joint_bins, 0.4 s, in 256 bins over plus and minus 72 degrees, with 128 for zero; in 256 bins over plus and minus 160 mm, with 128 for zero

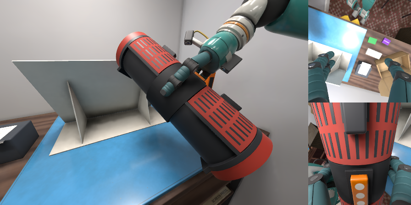R joints 51 58 -32 112 -78 73 -86, 414 -97 1003, -1 70 -72, 76 -46 -46, 104, tips 0 -60 146, 12 61 146, -12 61 147. L joints 101 84 -65 122 116 -97 7, 342 244 1124, 0 -2 -100, -56 83 -2, 121, tips 0 70 145, 12 -68 146, -12 -68 146. Torso joints 485. Base. Head -9 23. Camera 200 -15 1078, 91 -15 -39, -16 -99 0

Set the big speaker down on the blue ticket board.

125 139 130 127 139 127 178 180 128 128 128 128 128 128 128 128 128 128 128 128 129 128 127 129 244 128 128 128 128 128 128 128 128 128 128 128 128 128 128 128
